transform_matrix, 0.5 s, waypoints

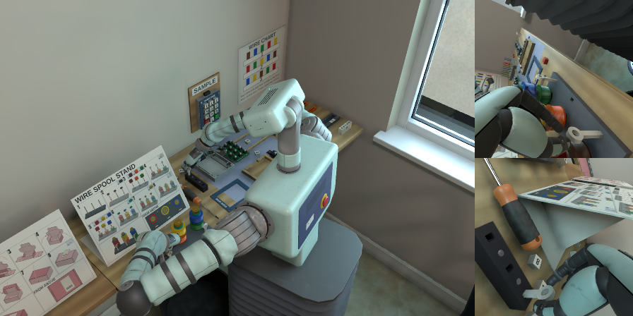R 550 -204 65, 36 -8 -93, 22 98 0, 11, tips 13 22 104, 13 56 105, 5 37 63. L 359 175 84, 37 -8 -93, 22 97 0, 1, tips 12 -29 104, 13 -49 105, 5 -36 63. Base. Camera -379 940 1441, 39 -63 -67, -85 -52 0
right matrix: -0.905 0.221 0.363 0.550 0.206 0.975 -0.081 -0.204 -0.372 0.002 -0.928 0.065; gripper: 0.011; thumb: 0.013 0.022 0.104; index: 0.013 0.056 0.105; middle: 0.005 0.037 0.063
left matrix: -0.903 0.223 0.368 0.359 0.207 0.975 -0.084 0.175 -0.377 0.000 -0.926 0.084; gripper: 0.001; thumb: 0.012 -0.029 0.104; index: 0.013 -0.049 0.105; middle: 0.005 -0.036 0.063
base: 0.000 0.000 0.000

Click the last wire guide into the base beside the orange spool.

right matrix: -0.905 0.222 0.364 0.550 0.206 0.975 -0.082 -0.204 -0.373 0.001 -0.928 0.064; gripper: 0.000; thumb: 0.014 0.031 0.103; index: 0.014 0.047 0.104; middle: 0.005 0.037 0.060
left matrix: -0.903 0.223 0.368 0.359 0.207 0.975 -0.085 0.175 -0.378 -0.001 -0.926 0.084; gripper: 0.002; thumb: 0.013 -0.029 0.104; index: 0.013 -0.050 0.105; middle: 0.005 -0.036 0.062
